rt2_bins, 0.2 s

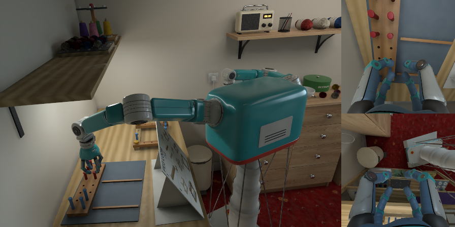R 367 -136 147, -2 1 -100, -50 87 2, 40, tips 0 -27 123, 27 0 123, 0 26 123, -26 0 123. L 189 738 130, 0 0 -100, 41 -91 0, 26, tips 0 20 123, 20 0 123, 0 -20 123, -20 0 123. Base. Camera -718 775 792, 81 -38 -44, -45 -89 -5

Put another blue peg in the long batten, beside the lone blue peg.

0 128 128 128 128 128 128 175 128 128 128 128 128 128 128 128 128 128 128 128 105 152 126 128 128 128 202 128 128 128 128 128 128 128 128 128 128 128 128 128 128 128
